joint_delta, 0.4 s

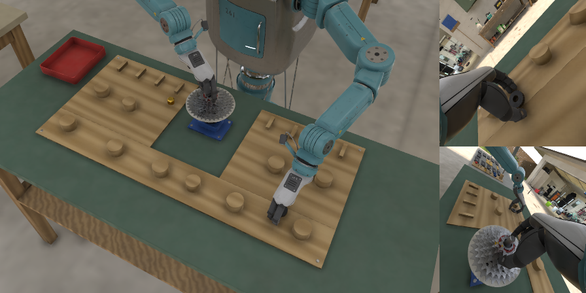R joints 112 8 -97 85 99 -43 12, 505 132 139, -7 12 -99, 41 91 8, 34, tips 15 13 125, 15 79 125, 6 44 71. L joints 96 64 -97 71 80 -42 18, 631 484 15, 0 0 -100, -100 -8 0, 51, tips 15 -14 124, 24 -80 126, 6 -80 125. Torso joints 217. Base. Camera 1160 662 960, -50 -36 -79, -61 79 2

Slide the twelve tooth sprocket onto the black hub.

R547465471506451477572496t500503500i500497500m500500500 L500500500500500500500499t500500500i500500500m500501500 B500500500
